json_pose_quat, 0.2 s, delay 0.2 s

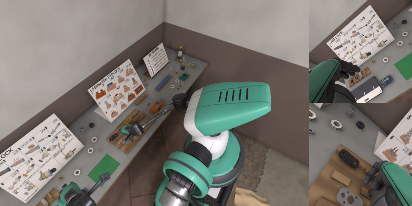R 508 88 42, 0 -1 -100, 100 -7 0, 28, tips 16 17 107, 16 77 108, 6 44 74, -10 40 66, -22 39 60. L 328 498 381, 0 0 -100, -100 0 0, 96, tips 15 12 123, 21 -106 124, 4 -106 125, -13 -107 122, -28 -104 102. Base. Camera 12 469 1127, 37 -52 -77, -82 -57 0
{"right": {"position": [0.508, 0.088, 0.042], "rotation": [0.005, 0.732, 0.681, -0.002], "gripper": 0.028, "thumb": [0.016, 0.017, 0.107], "index": [0.016, 0.077, 0.108], "middle": [0.006, 0.044, 0.074], "ring": [-0.010, 0.040, 0.066], "little": [-0.022, 0.039, 0.060]}, "left": {"position": [0.328, 0.498, 0.381], "rotation": [0.000, -0.707, 0.707, 0.001], "gripper": 0.096, "thumb": [0.015, 0.012, 0.123], "index": [0.021, -0.106, 0.124], "middle": [0.004, -0.106, 0.125], "ring": [-0.013, -0.107, 0.122], "little": [-0.028, -0.104, 0.102]}, "base": [0.000, 0.000, 0.000]}

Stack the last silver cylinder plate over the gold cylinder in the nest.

{"right": {"position": [0.508, 0.088, 0.038], "gripper": 0.027, "thumb": [0.016, 0.018, 0.106], "index": [0.016, 0.075, 0.108], "ring": [-0.010, 0.039, 0.067], "little": [-0.021, 0.039, 0.059]}}
